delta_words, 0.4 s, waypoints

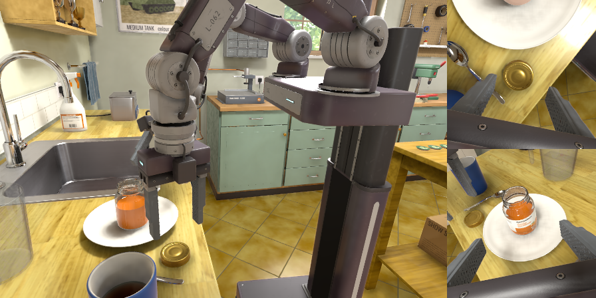R -160 259 615, -25 56 -79, -95 0 31, 110. L -77 293 416, 0 100 0, 82 0 57, 74. Camera 367, 1 34 94, 100 -2 0

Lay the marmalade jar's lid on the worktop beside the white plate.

R right 0 tipaway 0 open 1 L right 19 up 50 away 12 tipaway 0
